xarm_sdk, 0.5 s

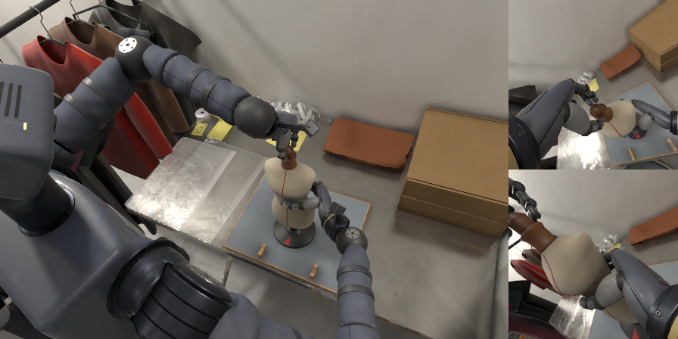R 494 -101 231, -19 97 -17, 98 19 1, 70, tips 15 4 124, 21 89 125, 4 88 125, -13 86 122, -28 106 101. L 496 -99 394, 0 0 -100, -96 -27 0, 35, tips 15 -21 124, 24 -72 125, 6 -72 125, -10 -40 66, -22 -39 59. Base. Camera 44 -444 1005, 45 47 -76, 59 -79 -14
right.set_servo_cartesian([493.8, -101.4, 230.8, 177.6, -80.0, 103.5])
right.set_gripper_position(618)
right.move_thumb(14.8, 3.5, 124.2)
right.move_index(20.8, 88.9, 125.5)
right.move_middle(3.8, 87.8, 124.9)
right.move_ring(-13.0, 86.0, 121.8)
right.move_little(-28.0, 105.9, 100.7)
left.set_servo_cartesian([496.0, -99.1, 393.6, -179.9, -0.2, -74.6])
left.set_gripper_position(313)
left.move_thumb(15.4, -21.4, 124.4)
left.move_index(23.6, -71.7, 125.5)
left.move_middle(6.4, -71.8, 125.3)
left.move_ring(-9.6, -40.2, 65.9)
left.move_little(-21.6, -39.4, 59.5)
base.move(0.0, 0.0, 0.0)

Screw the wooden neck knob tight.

right.set_servo_cartesian([493.6, -101.1, 231.0, 178.8, -80.0, 102.3])
right.set_gripper_position(486)
right.move_thumb(16.7, 22.9, 123.4)
right.move_index(20.6, 79.0, 125.6)
right.move_middle(3.7, 82.1, 124.1)
right.move_ring(-12.8, 82.3, 121.8)
right.move_little(-27.8, 105.9, 100.7)
left.set_servo_cartesian([495.8, -98.7, 393.7, -179.9, -0.2, -74.6])
left.set_gripper_position(207)
left.move_thumb(14.5, -28.1, 124.4)
left.move_index(23.6, -64.9, 125.5)
left.move_middle(6.4, -65.0, 125.3)
left.move_ring(-9.6, -40.2, 66.0)
left.move_little(-21.4, -39.4, 59.5)
base.move(-0.1, 0.0, 0.0)
